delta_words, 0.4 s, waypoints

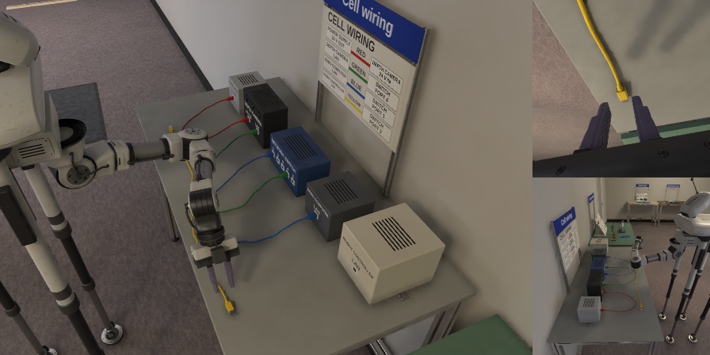R -111 940 665, 20 87 -46, 92 0 40, 30. Base. Camera 999, 0 66 76, 100 0 0

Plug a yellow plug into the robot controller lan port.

R right 11 down 37 near 25 ccw 3
